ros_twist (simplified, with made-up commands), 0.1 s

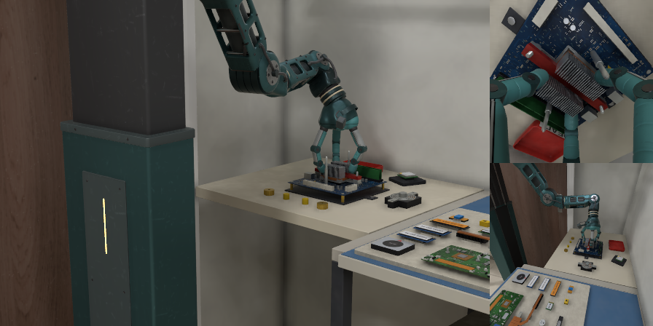R 530 -2 63, 0 0 -100, -14 99 0, 62, tips 0 -39 152, 34 20 152, -35 20 152. Base. Camera -990 -1037 496, 73 64 -23, 66 -75 -1

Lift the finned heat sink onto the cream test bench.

twist: {linear: {x: 0.000, y: 0.000, z: 0.080}, angular: {x: 0.00, y: 0.00, z: 0.00}}
gripper: {position: 0.047}
thumb: {thumb_x: 0.000, thumb_y: 0.000, thumb_z: 0.000}
index: {index_x: 0.000, index_y: 0.000, index_z: 0.000}
middle: {middle_x: 0.000, middle_y: 0.000, middle_z: 0.000}
cmd_vel: {linear: {x: 0.000, y: 0.000}, angular: {z: 0.00}}
